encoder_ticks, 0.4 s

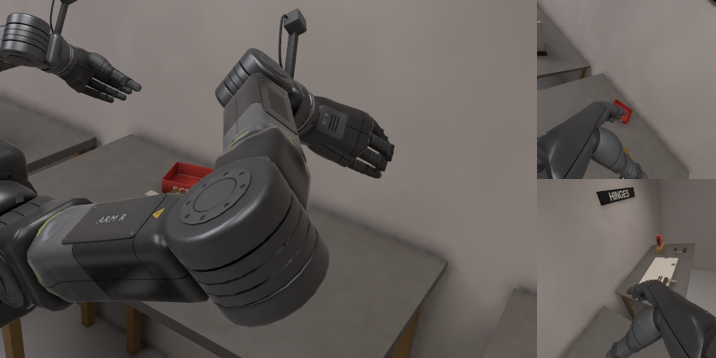R joints 8 117 15 129 -111 66 -37, 441 -359 435, 73 32 -60, 36 -93 -5, 96, tips 15 -12 123, 21 106 124, 4 106 125, -13 107 122, -28 104 102. L joints 82 43 -57 134 -134 103 -21, 458 120 371, 64 -63 -45, -54 -78 32, 96, tips 15 12 123, 21 -106 124, 4 -106 125, -13 -107 122, -28 -104 102. Torso joints 340. Base. Camera -289 -727 787, 73 49 -47, 60 -79 10
2141,3382,2223,3515,789,2796,1623,96,15,-12,123,21,106,124,4,106,125,-13,107,122,-28,104,102,2982,2543,1402,3578,526,3218,1807,96,15,12,123,21,-106,124,4,-106,125,-13,-107,122,-28,-104,102,340,0,0,2048

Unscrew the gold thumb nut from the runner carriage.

2159,3377,2219,3524,793,2805,1621,96,15,-12,123,21,106,124,4,106,125,-13,107,122,-28,104,102,2985,2545,1407,3590,531,3227,1813,96,15,12,123,21,-106,124,4,-106,125,-13,-107,122,-28,-104,102,340,42,-14,1960
